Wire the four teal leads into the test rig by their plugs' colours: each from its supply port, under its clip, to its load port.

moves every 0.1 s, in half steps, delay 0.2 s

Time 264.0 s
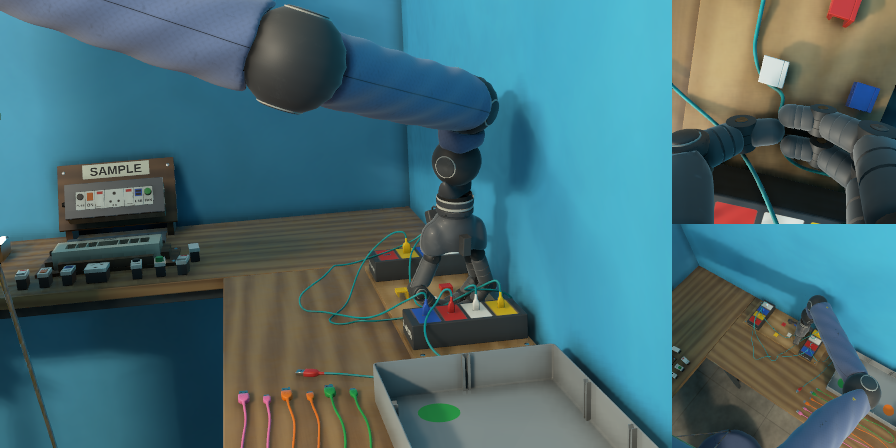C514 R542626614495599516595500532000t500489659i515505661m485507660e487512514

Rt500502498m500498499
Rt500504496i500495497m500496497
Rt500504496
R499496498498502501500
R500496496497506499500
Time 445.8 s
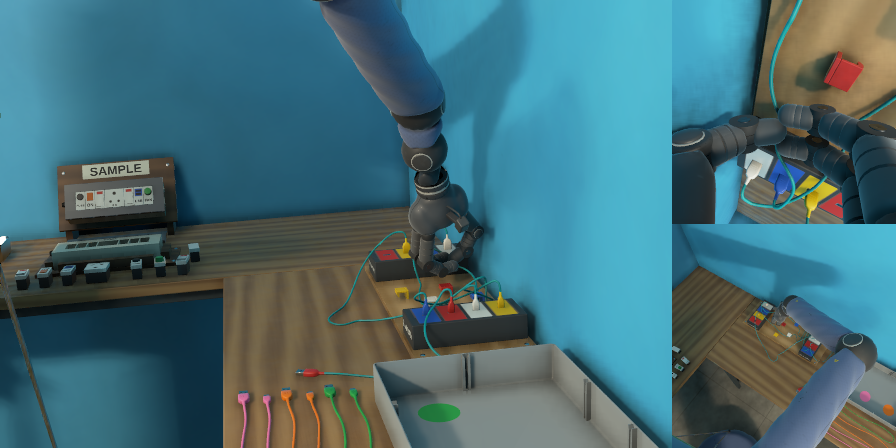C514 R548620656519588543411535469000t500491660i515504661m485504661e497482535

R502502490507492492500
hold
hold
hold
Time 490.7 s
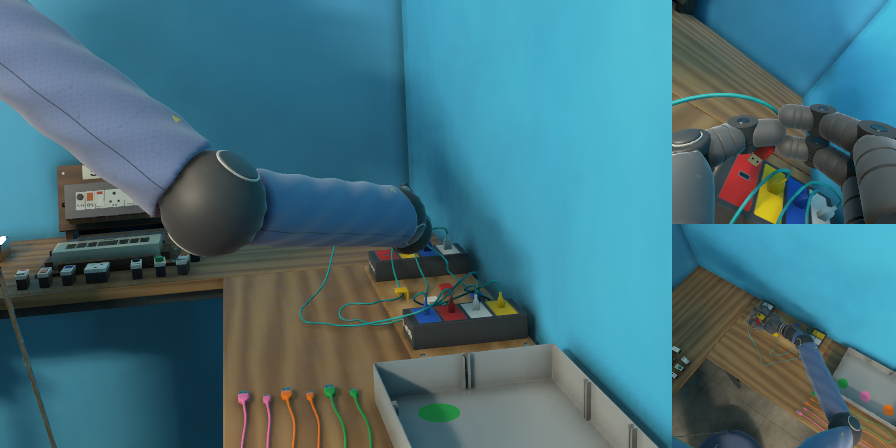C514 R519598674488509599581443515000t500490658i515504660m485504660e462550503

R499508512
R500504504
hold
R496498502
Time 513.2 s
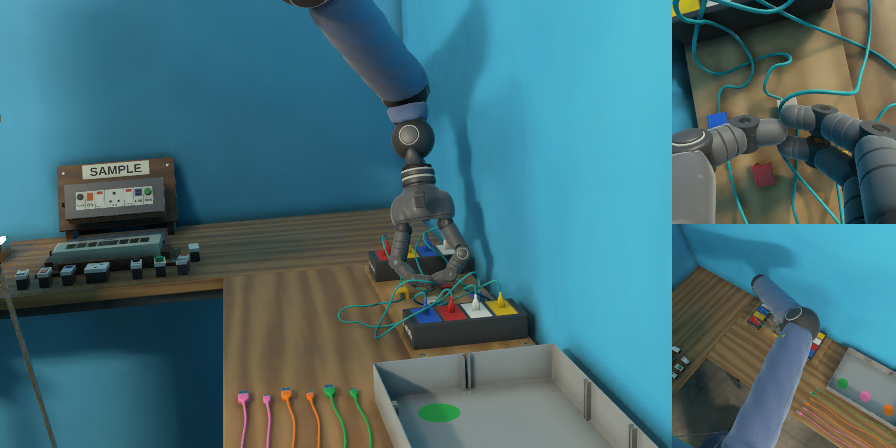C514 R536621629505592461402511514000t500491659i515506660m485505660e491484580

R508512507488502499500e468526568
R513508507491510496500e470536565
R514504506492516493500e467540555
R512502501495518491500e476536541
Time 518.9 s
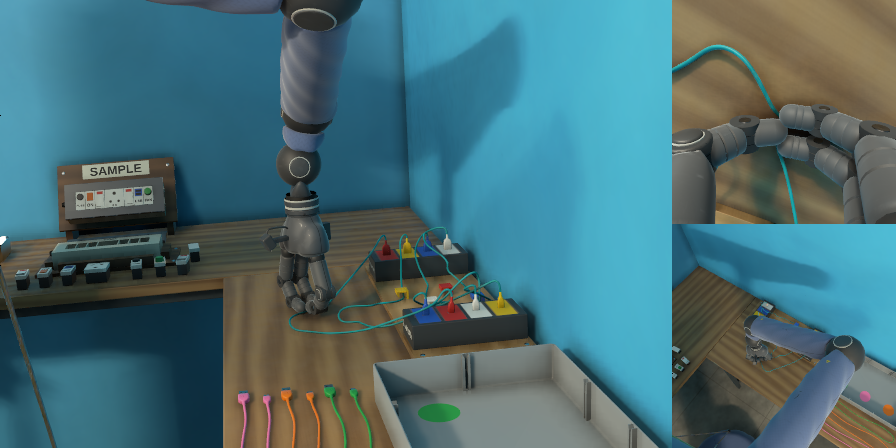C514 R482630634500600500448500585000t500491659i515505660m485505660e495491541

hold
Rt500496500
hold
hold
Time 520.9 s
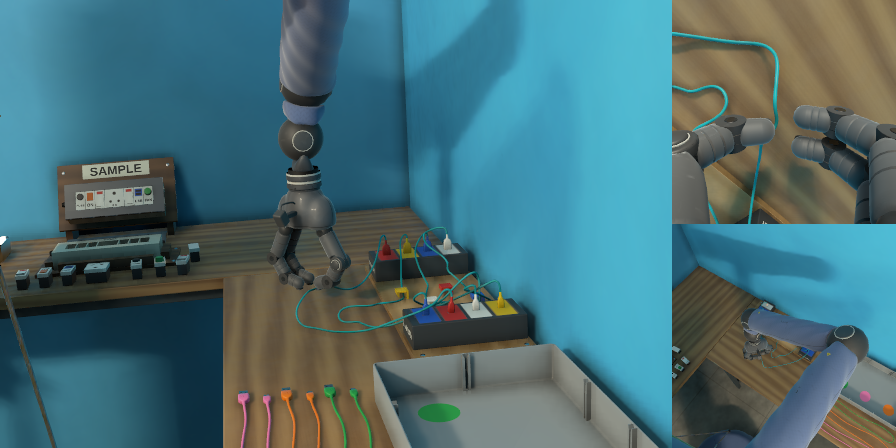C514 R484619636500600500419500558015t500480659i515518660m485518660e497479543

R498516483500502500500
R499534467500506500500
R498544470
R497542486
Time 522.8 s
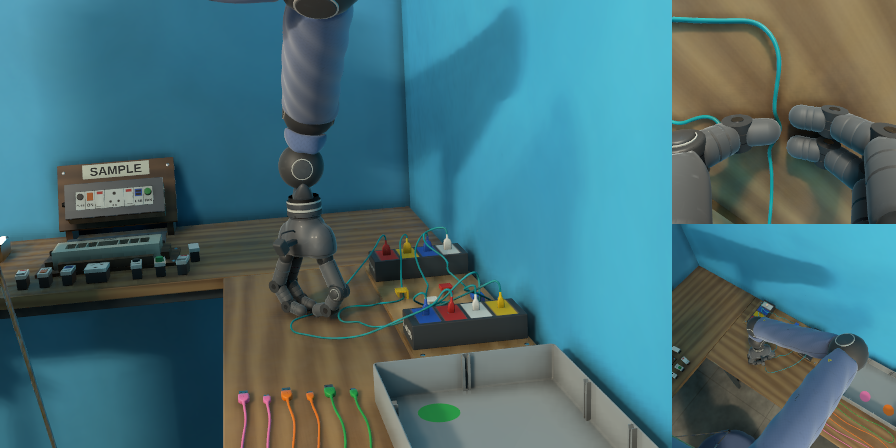C514 R483630631500600500420500561006t500485659i515513660m485514660e496487539

Rt500504500i500495500m500495500
Rt500504500i500496500m500496500
Rt500504500i500496500m500496500
Rt500504500i500496500m500496500
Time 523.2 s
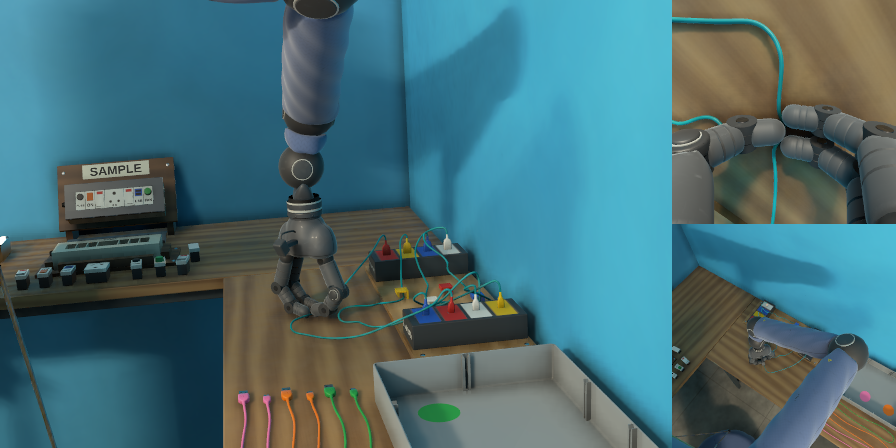C514 R483630631500600500420500561000t500489658i515508660m485508660e496487539

Rt500500499i500499500m500499500
Rt500502498i500498499m500498499
Rt500504497i500497498m500497498
Rt500504498
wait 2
R498494501
R498488501
R498474501
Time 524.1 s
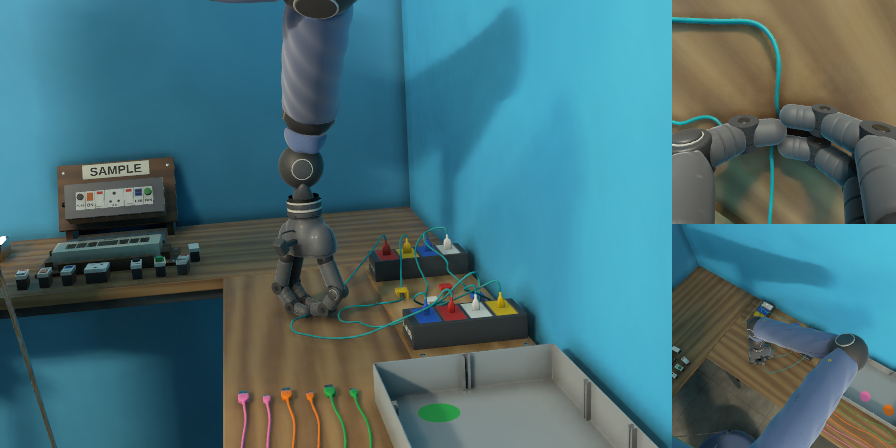C514 R483630631500600500420500561000t500491659i515506660m485505660e496487539

R497466499e504476494
R496474502
hold
hold
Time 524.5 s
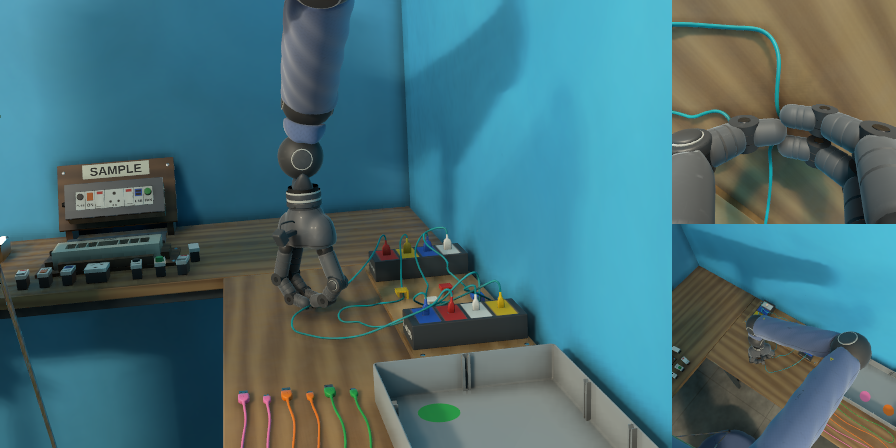C514 R483625630500600500420500561000t500491659i515506660m485505660e496484539

hold
R504484494500496500500
R508468485500492500500
R517448476500486500500
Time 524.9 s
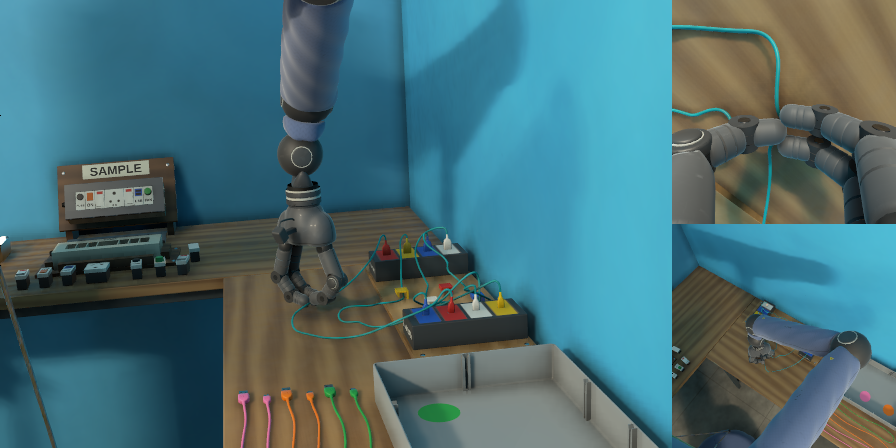C514 R483625630500600500420500560000t500491659i515506660m485505660e497483539

R524438468500480500500
R538436465500478500500e502444456
R545442466498480501500e501448462
R555446467498480501500e502450465
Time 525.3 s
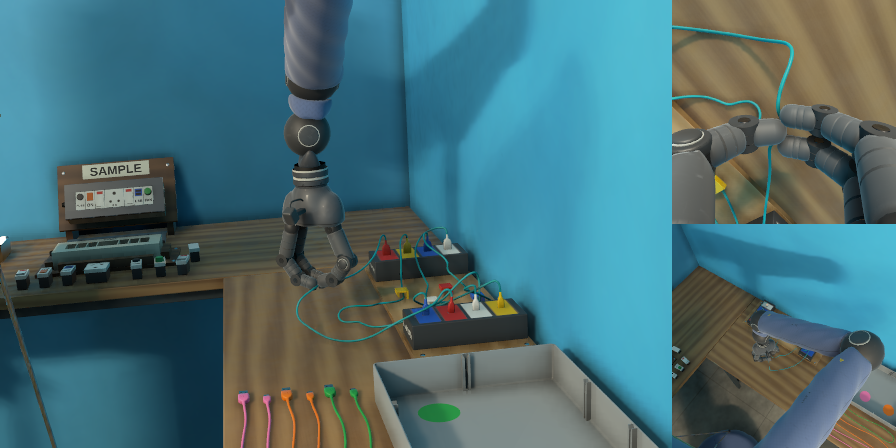C514 R488614625501600500414500551000t500491659i515506660m485505660e497475532

R560452467498478501500e499458467
R564460472500478500500e497462472
R569468476500478500500
R577478483500478500500
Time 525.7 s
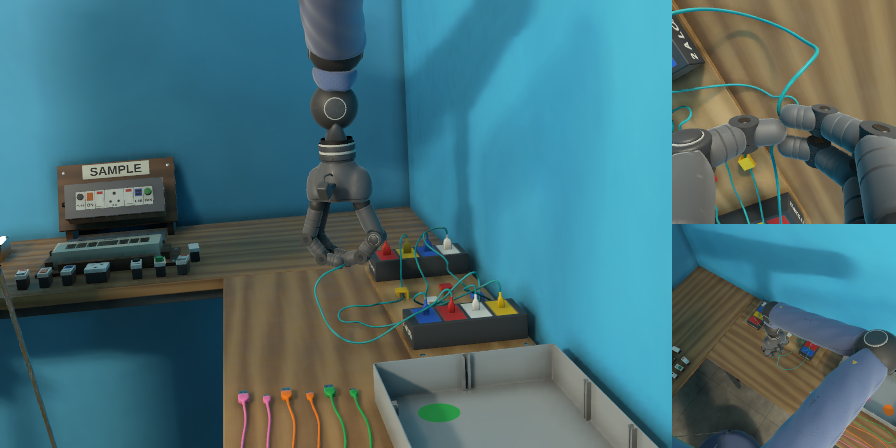C514 R500604617500600500407500536000t500491659i515506660m485505660e497464524

R578490489499478498500
R579494496499478498500
R580498499499480498500
R581504504499482498500e503500537
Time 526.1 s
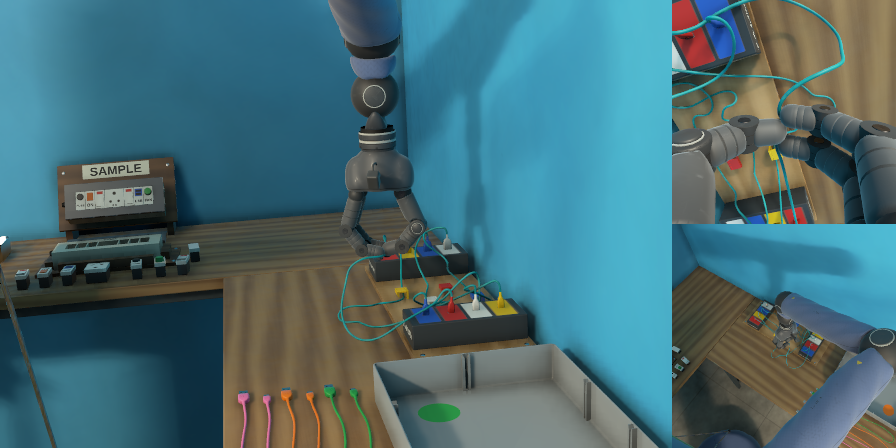C514 R517601614500600500402500521000t500491659i515506660m485505660e497459522

R578506512499488498500
R573510523
R561514532499506498500
R525520539499524498500
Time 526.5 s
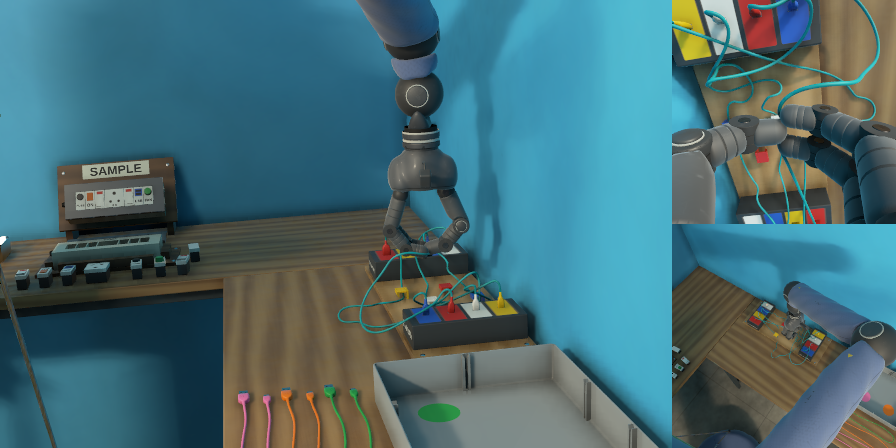C514 R534602616500600500400500509000t500491659i515506660m485505661e497458529

R489522544497540499500
R464526543491544500500
R453530544484536504500
R460524536482524505500
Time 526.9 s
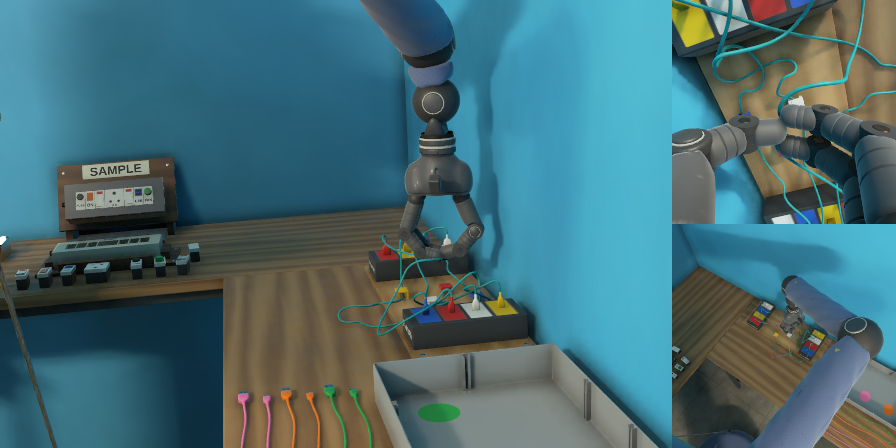C514 R538607623499600498404499529000t500491659i515506660m485505660e498465538

R473516523487512505500e494518568
R487506509492504502500e496510540
Re498510519
hold
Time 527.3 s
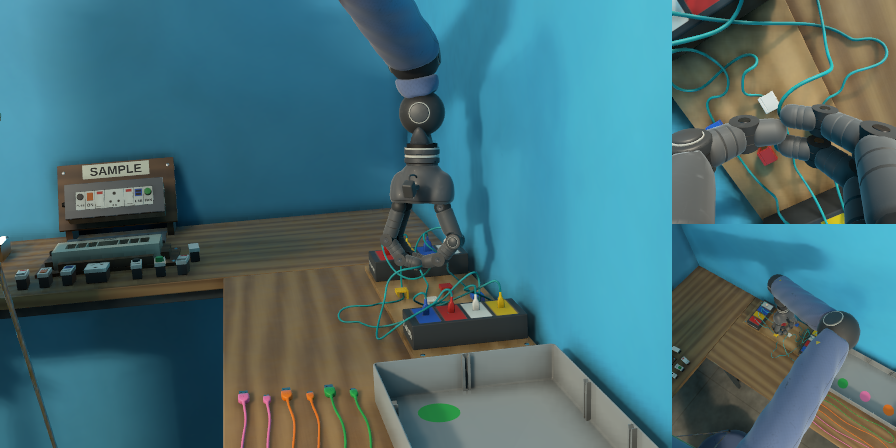C514 R531612629494599488410500543000t500491659i515506660m485505660e497471553

hold
hold
R500496500502492499500
R504492494505484497500
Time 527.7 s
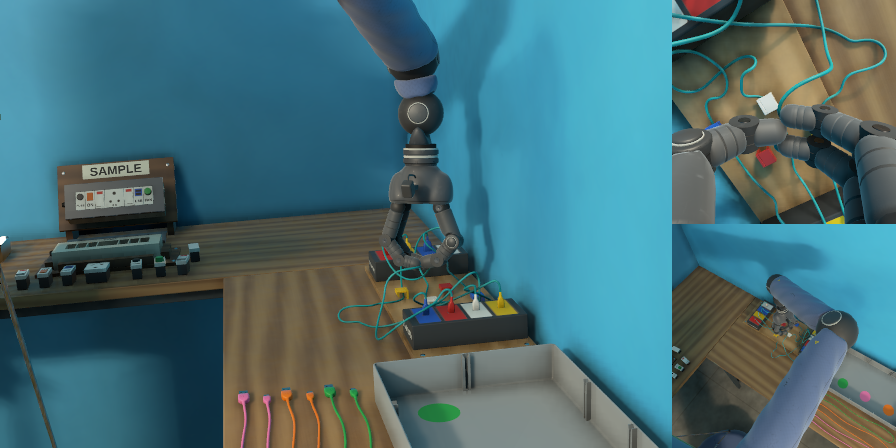C514 R531612629494599487410500543000t500491659i515506660m485505660e497471554

R509488486511474495500
R513486482514464493500
R514486479516460492500e504474442
R513486482516458492500
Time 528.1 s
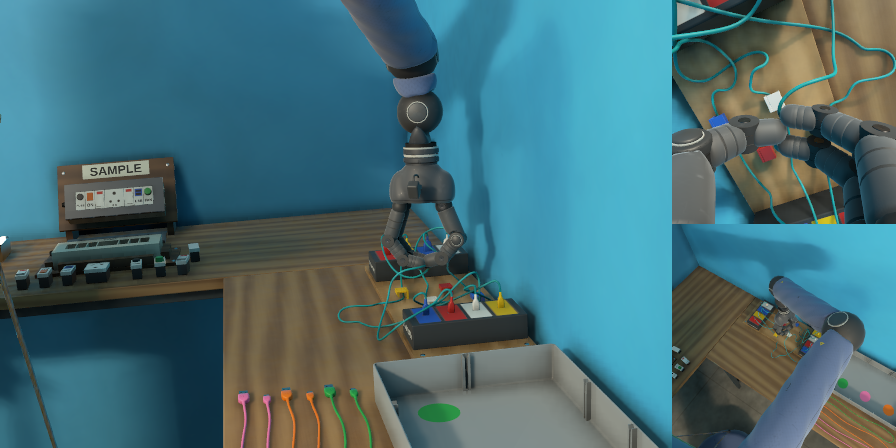C514 R533611628499600492404501529000t500491659i515506660m485505660e497469549

R514484484516458492500
R514486484516458492500
R517488485515460494500
R517488485515460494500
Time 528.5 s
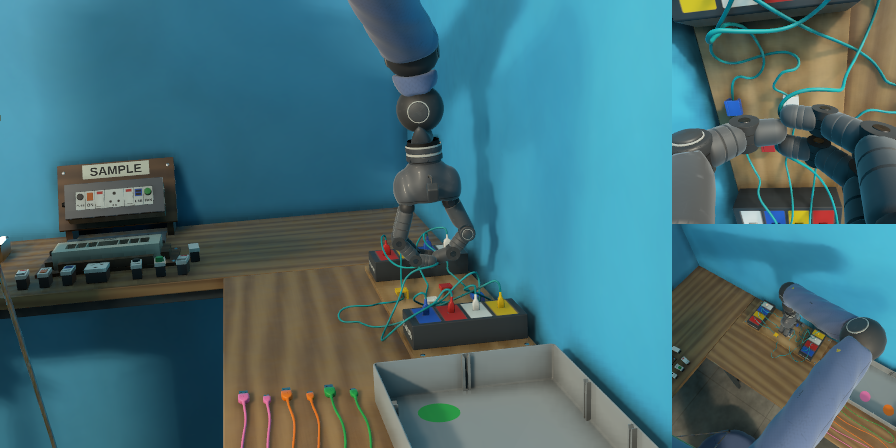C514 R537608624505600504400505499000t500491659i515506660m485505660e498463537

R518490486515458494500
R514492488515458494500
R517490489513460495500
R515490490512462496500
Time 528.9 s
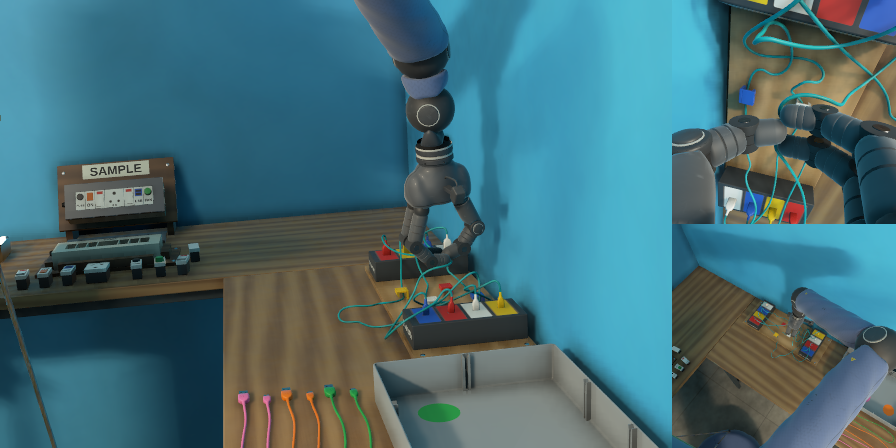C514 R541607621506598516405511470000t500491659i515506660m485505660e497460525

R512492492510472497500e497516468
R506494495508482498500
R503496496504492500500e498522483
hold
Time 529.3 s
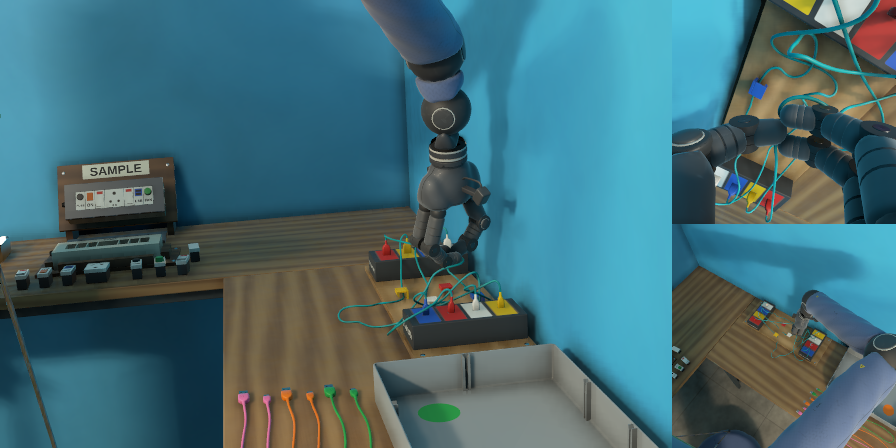C514 R544605619504597525415516449000t500491659i515506660m485505660e496460518

hold
hold
hold
R498498496
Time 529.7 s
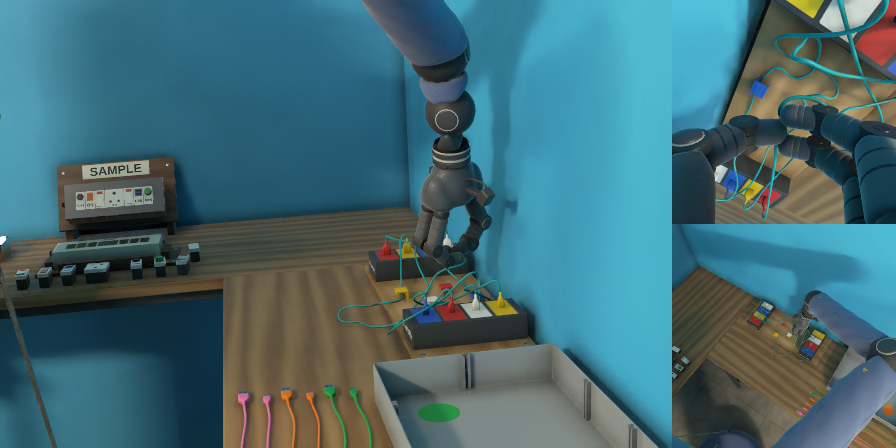C514 R545605619503596527417517448000t500491659i515506660m485505660e496462515

R500498496t500503499m500498499
R500496496i500498499
R500496496t500502499
R500496496
hold
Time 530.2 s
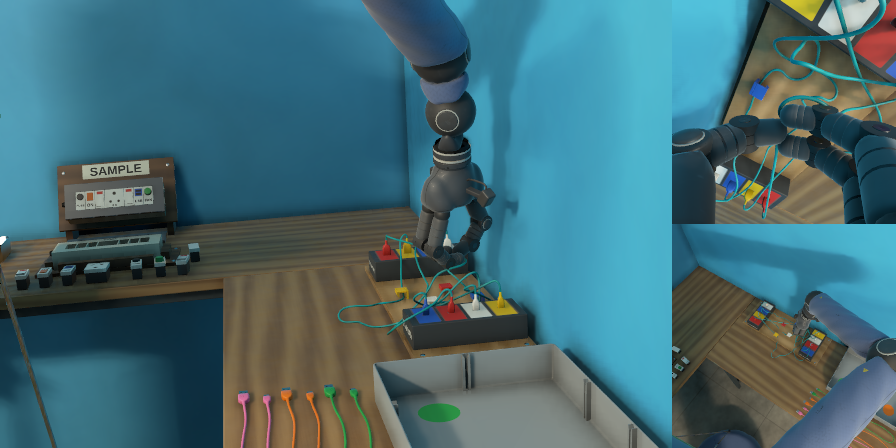C514 R545605618503596527417517448000t500491659i515506660m485505661e496462515

Rm500499499
hold
hold
R500496496
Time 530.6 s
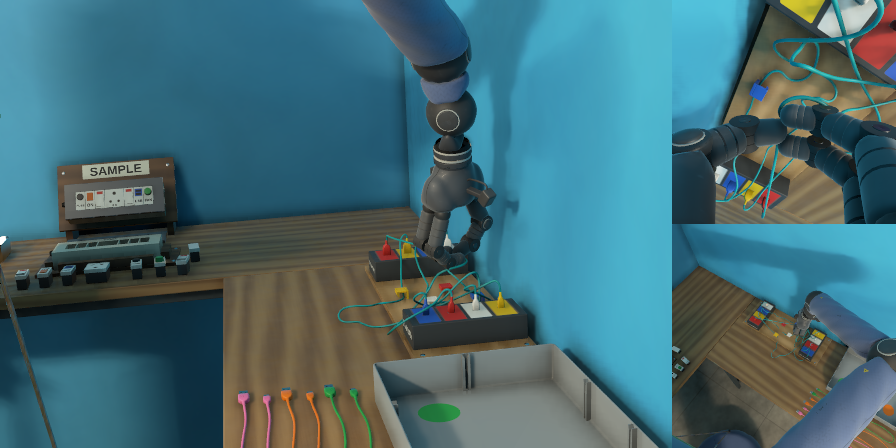C514 R545605618503596527417517448000t500491659i515506661m485505661e496462514

R501496493
R503496492
R503496489
hold
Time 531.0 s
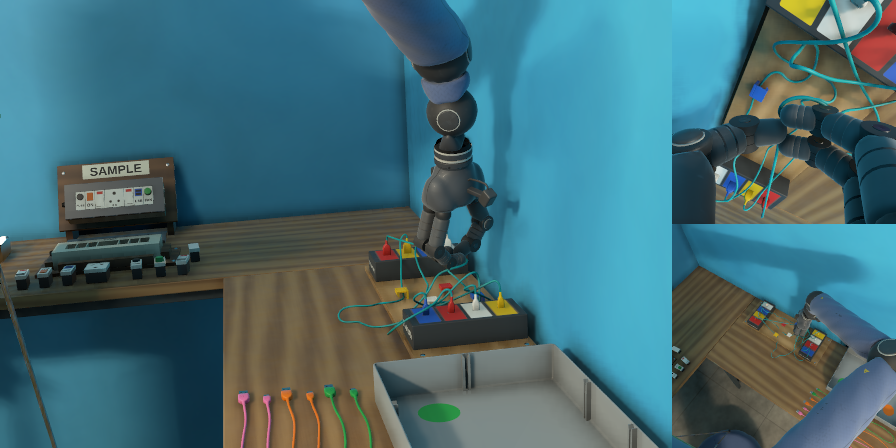C514 R545605617503596527417517448000t500491659i515506661m485506661e495462514

hold
Rt500502499
hold
hold
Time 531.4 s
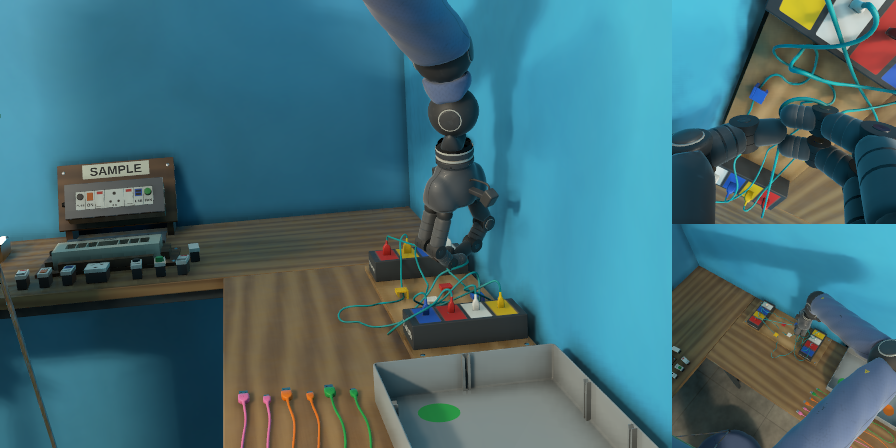C514 R546605617503596527417517448000t500491659i515506661m485505660e495462513

R500496496
R501496493
R502496490
R502496490
R503496492
hold
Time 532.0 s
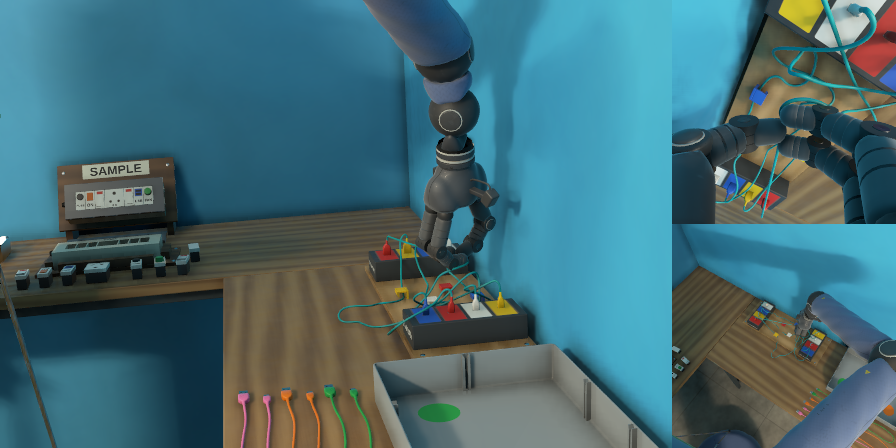C514 R546605616503596527417517448000t500490660i515506661m485505660e495462513

R500498496
hold
hold
R501496493i500499499
R502496490t500502498
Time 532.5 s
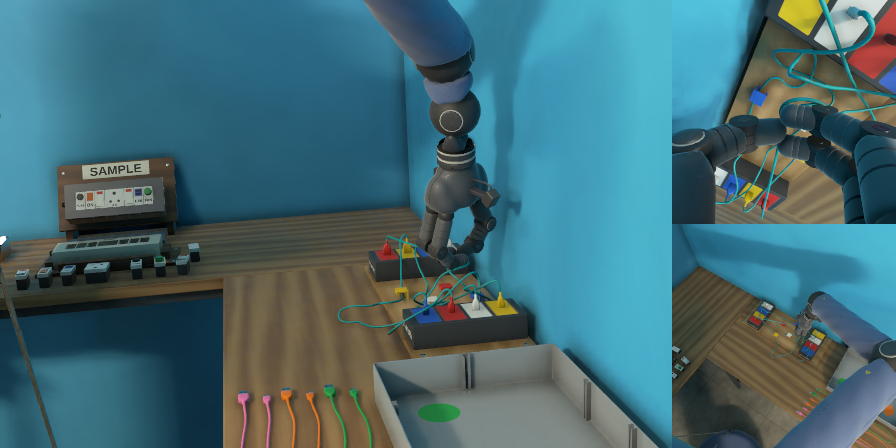C514 R546605616503596527417517448000t500490660i515506660m485505660e495462513

R503496489
R504496491
R503496492
hold
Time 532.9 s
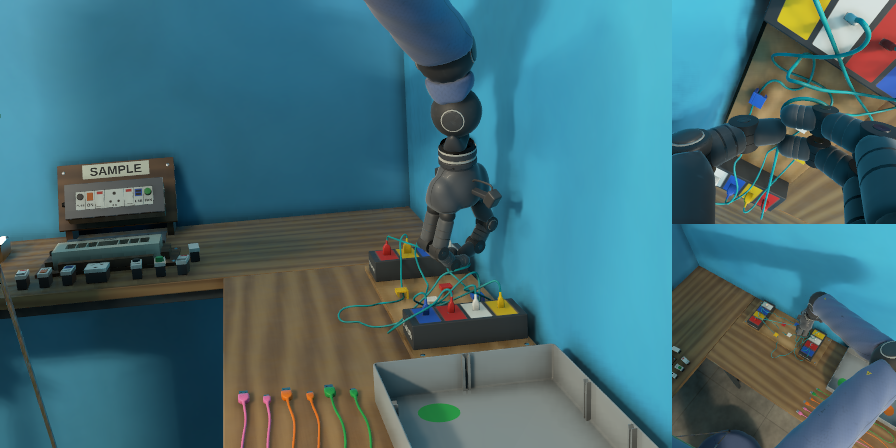C514 R547605614503596527417517448000t500490660i515506661m485505660e495462512

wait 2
R503496492
R503496487
R503496483
R503496483
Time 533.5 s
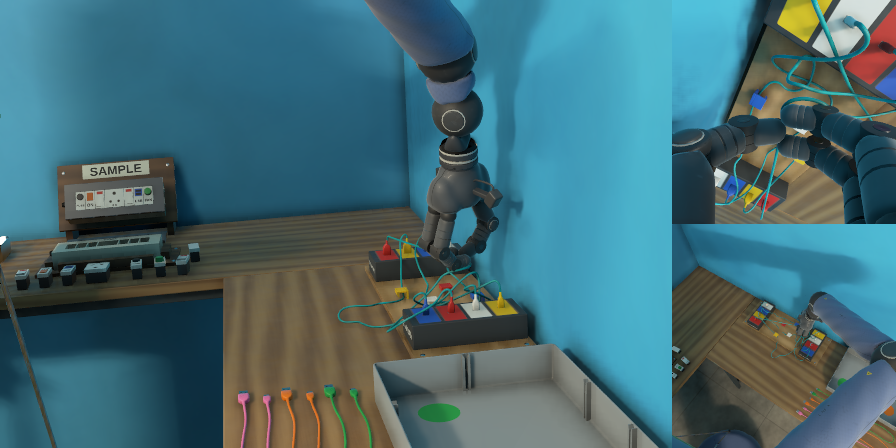C514 R547605614503596527417517448000t500490660i515506661m485505660e495462511

R504496482
R503496489
R503496492i500499500
R501496493
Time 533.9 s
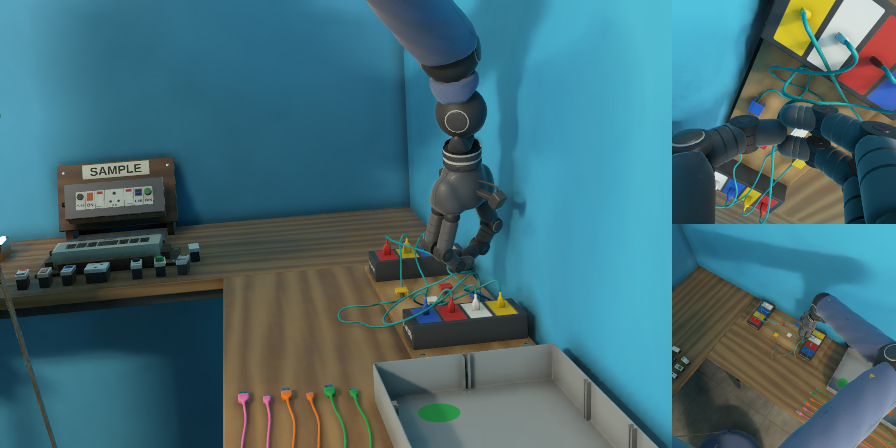C514 R548605610503596527416517448000t500491659i515506660m485505660e494461509

hold
R497496499t500501500i500501500m500501500
hold
hold
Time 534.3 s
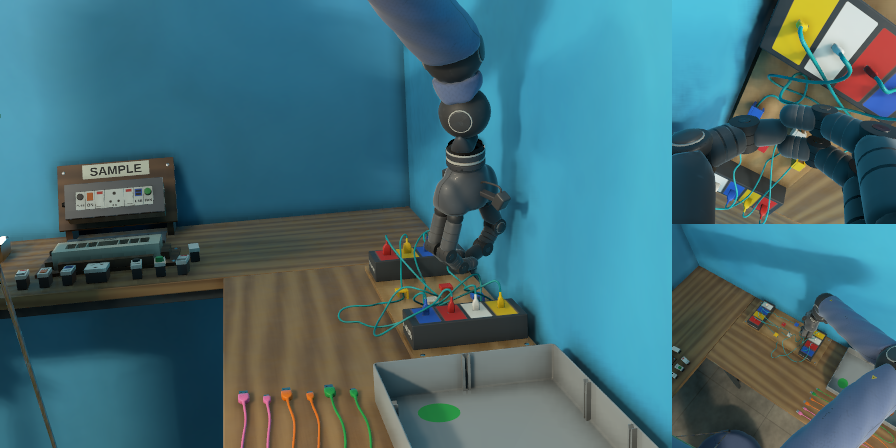C514 R549605609503596527416517448000t500491659i515506660m485505660e494461508

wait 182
R494496505497514504500
R491496509496534509500t500498500i500502500m500502500
R485496514494556514500t500494500i500507500m500507500
R482496518492572520500t500490500i500510500m500511500e507526526
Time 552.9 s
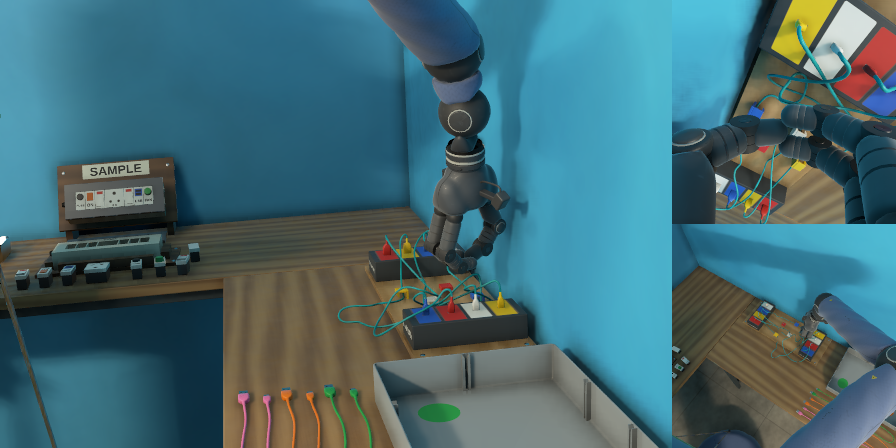C514 R549605609503596527416517448000t500491659i515507660m485506660e494461508

R481496519490582521500t500491500i500509500m500510500e507528532
R481496519489584519500i500506500e505528531
R481496519490584516500e507532530
R481496519489582514500e507534535
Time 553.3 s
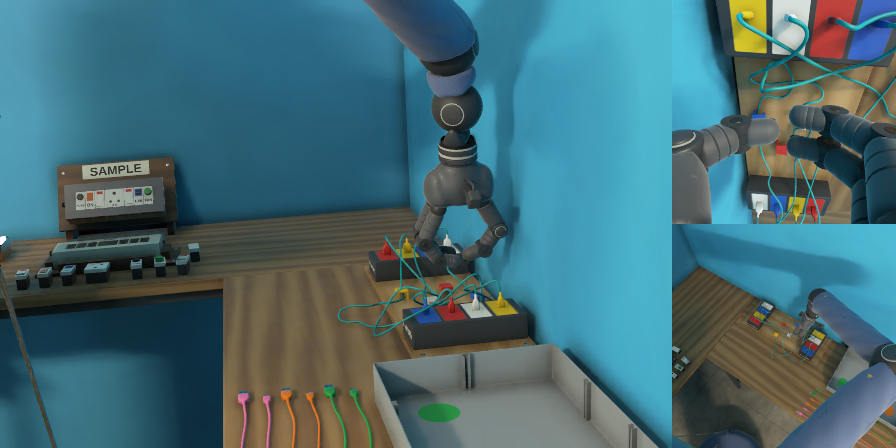C514 R546604612501598520400502497010t500483659i515515660m485515660e495466512

R481498519489584514500e503534532
R483494520488584513500e504530538
R481500519488586511500e504530543
R481496521487584509500e502532539
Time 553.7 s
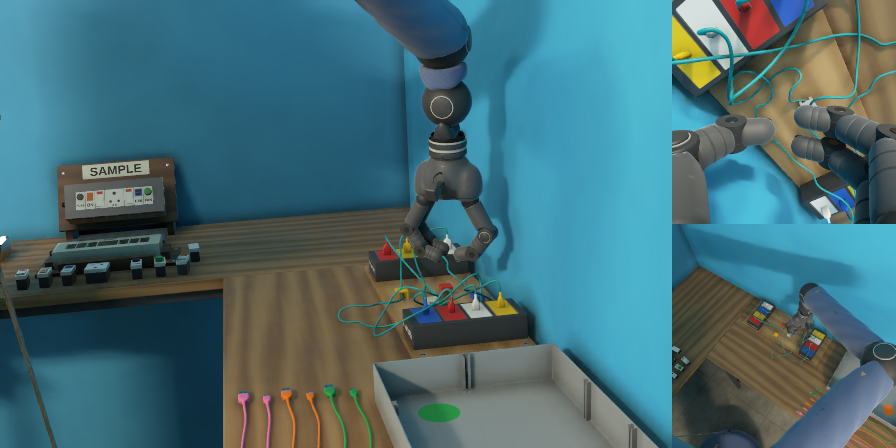C514 R542604615500599512417493555015t500481659i515518660m485518660e496471517

R482494518488582506500e503530541
R481498516487576505500e501528542
R487492514490558503500e501514533
R488500511494538501500e502504526
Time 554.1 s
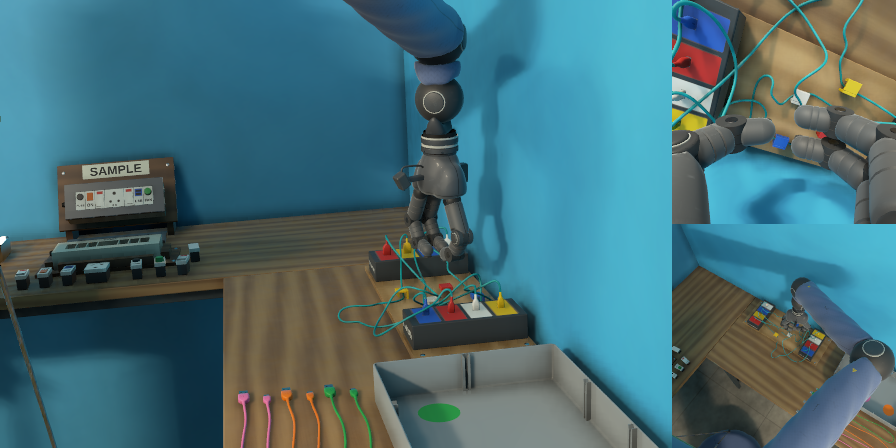C514 R538604619497600504465495594015t500481659i515518660m485518660e496478524

R496496505497518499500e503494519
R498496501
hold
hold
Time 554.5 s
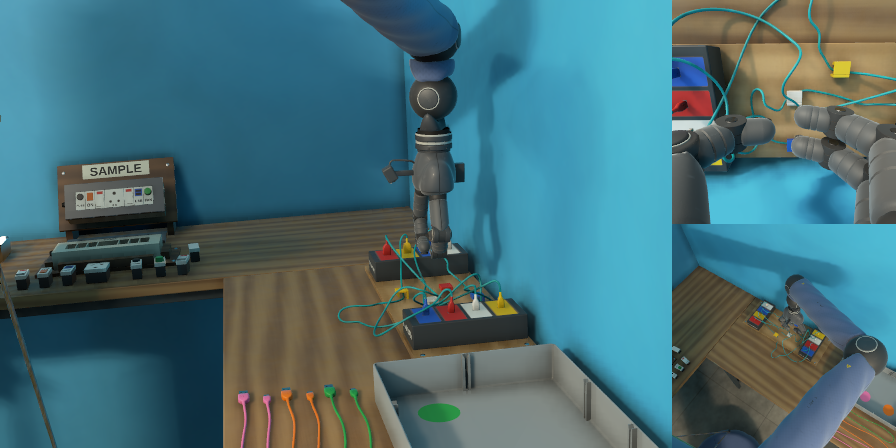C514 R537604621497600500496500600015t500481659i515518660m485518660e497478529

R487510502499512507500
R478524500501524515500e499520512
R472534498502528517500e500516513
R475532499502528517500e497522508
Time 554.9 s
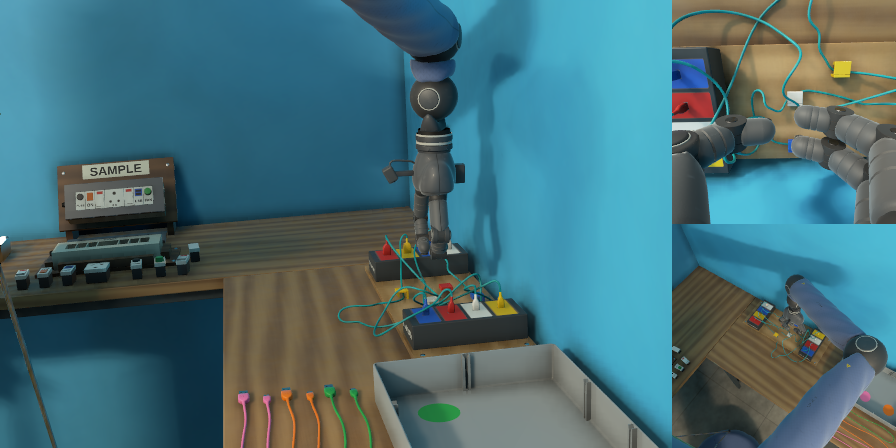C514 R536605621495600500499500600015t500481659i515518660m485518660e497478529

R475534499502522513500
R479538499500516509500
R487532502500508504500
R488530504
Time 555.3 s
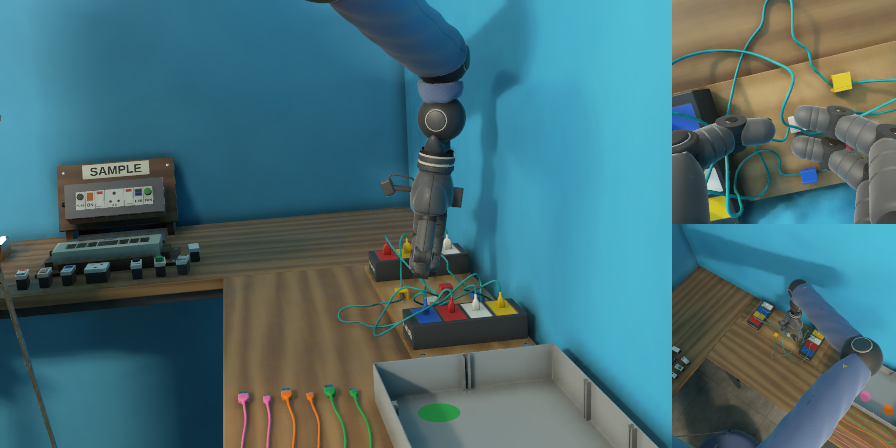C514 R530613620484599503518500598015t500481659i515518660m485518660e496483530

R493516504
R496504500
hold
Rt500506500i500495500m500496500
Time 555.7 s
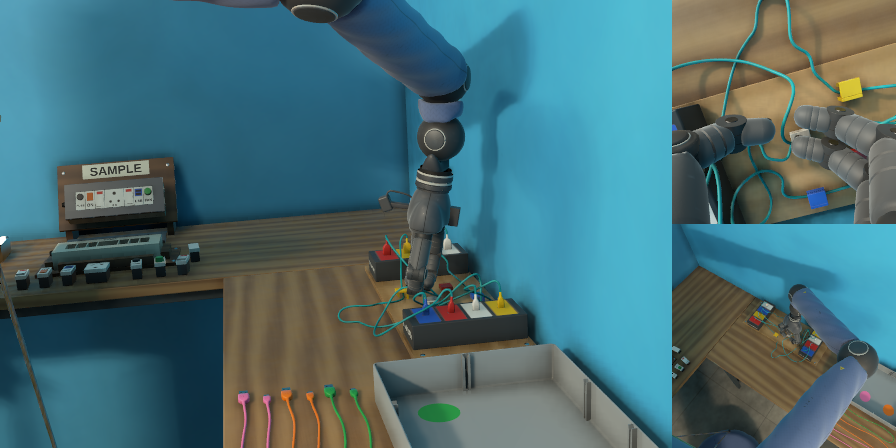C514 R529619621481598504522500598015t500481659i515518660m485518660e496488531

Rm500495500
Rt500506500i500495500m500495500
Rt500504500i500495500m500495500
Rt500504500i500495500m500495500
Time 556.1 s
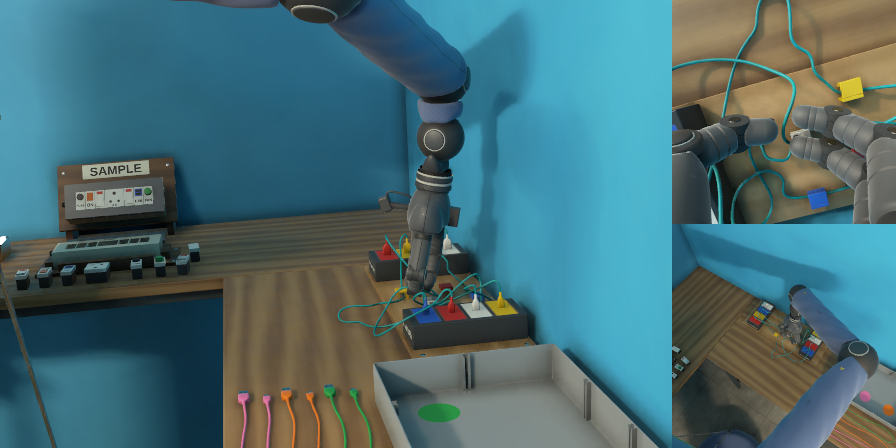C514 R529619620482598504522500598011t500483659i515516660m485516660e496488531

Ri500495500m500495500
Rt500504500i500494500m500494500
Rt500505499i500494499m500494499
Rt500505499i500494499m500494499
